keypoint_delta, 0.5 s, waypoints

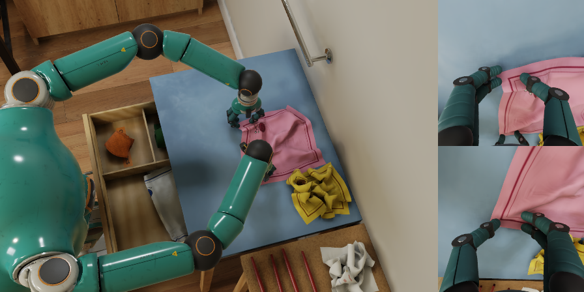R 183 1399 520, 9 99 7, 82 -11 57, 34, tips 0 -27 146, 12 25 147, -12 25 147. L 151 1402 717, 4 100 0, 99 -4 12, 30, tips 0 24 145, 12 -23 147, -12 -23 147. Base. Camera 2180, 4 91 41, 100 -5 0

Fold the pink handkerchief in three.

R509504510481496478478506498t500497501i500500500m500499500 L501502500502500500493499500t500500500i500500500m500498500
